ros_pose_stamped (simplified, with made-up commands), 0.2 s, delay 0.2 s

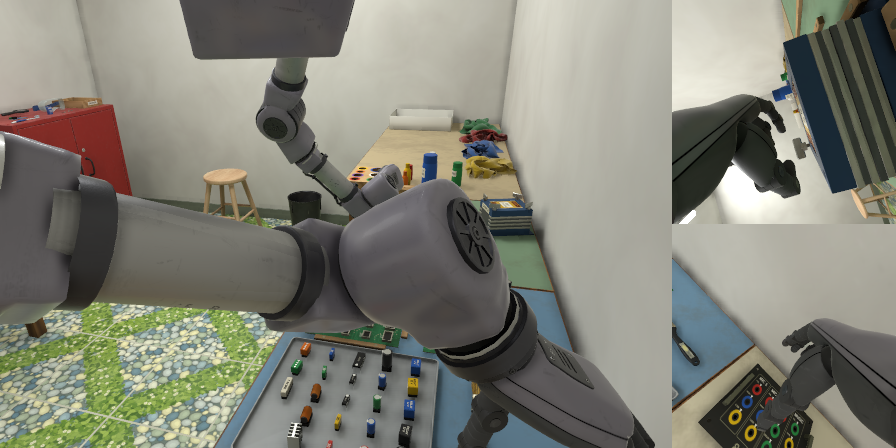R 219 -350 1000, 0 0 -100, 100 0 0, 96, tips 15 -12 123, 26 105 124, 5 106 125, -16 106 122, -40 102 103. L 171 664 892, -43 85 -30, -86 -49 -14, 26, tips 16 -18 109, 23 -74 109, 5 -43 75, -11 -40 66, -27 -38 59. Base. Camera 69 -599 1316, -2 92 -40, 100 1 -2
right_pose: {position: {x: 0.2189, y: -0.3505, z: 0.9997}, orientation: {x: 0.709, y: 0.706, z: -0.002, w: 0.001}}
right_gripper: {position: 0.0960}
right_thumb: {thumb_x: 0.0150, thumb_y: -0.0121, thumb_z: 0.1231}
right_index: {index_x: 0.0259, index_y: 0.1054, index_z: 0.1244}
right_middle: {middle_x: 0.0050, middle_y: 0.1063, middle_z: 0.1253}
right_ring: {ring_x: -0.0161, ring_y: 0.1062, ring_z: 0.1217}
right_little: {little_x: -0.0397, little_y: 0.1020, little_z: 0.1032}
left_pose: {position: {x: 0.1709, y: 0.6636, z: 0.8919}, orientation: {x: -0.717, y: 0.371, z: 0.480, w: 0.343}}
left_gripper: {position: 0.0256}
left_thumb: {thumb_x: 0.0157, thumb_y: -0.0180, thumb_z: 0.1085}
left_index: {index_x: 0.0234, index_y: -0.0742, index_z: 0.1095}
left_middle: {middle_x: 0.0050, middle_y: -0.0431, middle_z: 0.0745}
left_ring: {ring_x: -0.0113, ring_y: -0.0405, ring_z: 0.0658}
left_little: {little_x: -0.0271, little_y: -0.0380, little_z: 0.0591}
base: {forward: 0.0000, left: 0.0000, turn_left: 0.000}

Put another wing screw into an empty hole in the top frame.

right_pose: {position: {x: 0.2189, y: -0.3506, z: 0.9997}, orientation: {x: 0.709, y: 0.706, z: -0.002, w: 0.001}}
right_thumb: {thumb_x: 0.0150, thumb_y: -0.0120, thumb_z: 0.1231}
left_pose: {position: {x: 0.1765, y: 0.6659, z: 0.8980}, orientation: {x: -0.756, y: 0.356, z: 0.454, w: 0.309}}
left_gripper: {position: 0.0172}
left_thumb: {thumb_x: 0.0157, thumb_y: -0.0240, thumb_z: 0.1085}
left_index: {index_x: 0.0234, index_y: -0.0692, index_z: 0.1095}
left_middle: {middle_x: 0.0050, middle_y: -0.0431, middle_z: 0.0746}
left_ring: {ring_x: -0.0115, ring_y: -0.0404, ring_z: 0.0652}
left_little: {little_x: -0.0272, little_y: -0.0380, little_z: 0.0592}
base: {forward: 0.0000, left: 0.0002, turn_left: 0.000}
